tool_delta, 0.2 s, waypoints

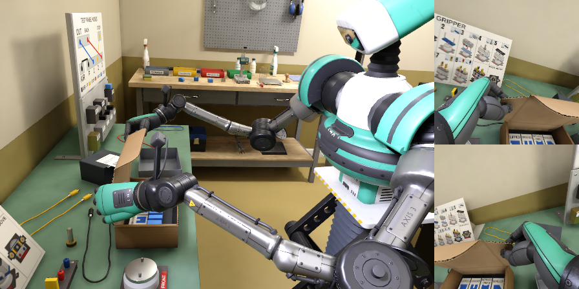R -245 397 916, -11 57 -81, -99 0 13, 0, tips 15 41 124, 17 52 125, 6 45 63, -10 42 56, -22 42 51. L -211 397 617, -30 58 76, 93 1 36, 0, tips 15 -42 124, 16 -54 125, 7 -45 63, -10 -42 56, -22 -41 51. Base. Camera 570, 2 38 92, 100 -6 0

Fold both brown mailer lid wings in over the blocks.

R499498499493500504500t503526487i504473485m500499500r500499501l501499501 L500501499506500496500t504473487i505527486m500500500r500498499l501501500 B500500500
